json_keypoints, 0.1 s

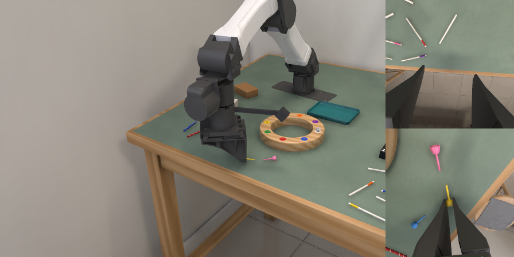R 480 -185 17, 0 -1 -100, 70 71 -1, 10. L 398 297 127, 3 -2 -100, 3 100 -2, 75. Camera 1073 344 535, -57 -67 -48, -73 68 -9
{"right": {"points": [479.8, -183.8, 137.0, 469.0, -195.4, 17.1, 490.4, -173.8, 16.9]}, "left": {"points": [393.9, 299.4, 246.9, 399.3, 344.5, 126.1, 396.6, 249.6, 127.9]}}

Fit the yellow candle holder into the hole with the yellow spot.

{"right": {"points": [480.3, -184.1, 137.1, 467.4, -191.4, 17.2, 492.1, -178.4, 17.1]}, "left": {"points": [393.9, 299.2, 246.9, 399.3, 344.4, 126.2, 396.6, 249.5, 127.9]}}
